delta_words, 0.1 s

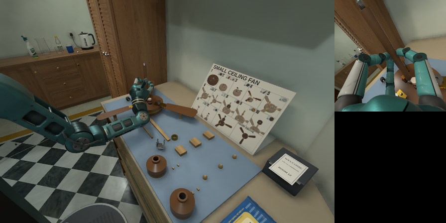R -136 378 804, 12 -4 99, 49 87 -3, 11, tips 0 -8 148, 22 12 154, -7 4 148. Base. Camera 566, -1 58 81, 100 2 0

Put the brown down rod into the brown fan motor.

R down 4 close 11t500506497i476486487m509495494 B500500500
